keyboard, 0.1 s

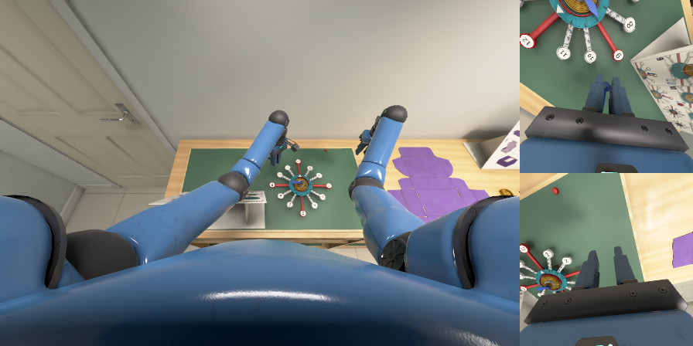R 486 680 478, 0 100 -1, 98 0 -18, 28. L 73 707 440, 0 97 -24, -73 -16 -66, 15. Base. Head 0 62. Camera 871, 0 88 47, 100 0 0

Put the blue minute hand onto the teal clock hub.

L> d25 r8 s12 k1 e8 l2 x15
